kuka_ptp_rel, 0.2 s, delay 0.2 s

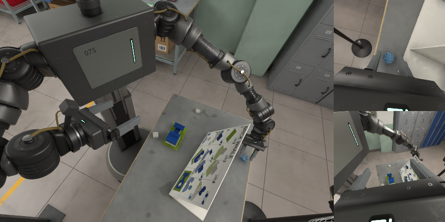R joints 60 46 -31 140 -55 25 -99, 338 -80 1328, -19 93 -31, 94 26 22, 110. L joints 62 34 -114 31 -18 43 -125, 636 409 838, 28 -50 -82, -87 -49 0, 46. Torso joints 893. Base. Camera 620 -146 1715, -45 36 -82, 60 80 3

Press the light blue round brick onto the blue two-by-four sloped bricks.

L: PTP_REL {A1 -0.52, A2 -0.55, A3 -0.19, A4 -1.24, A5 0.54, A6 0.63, A7 0.28}
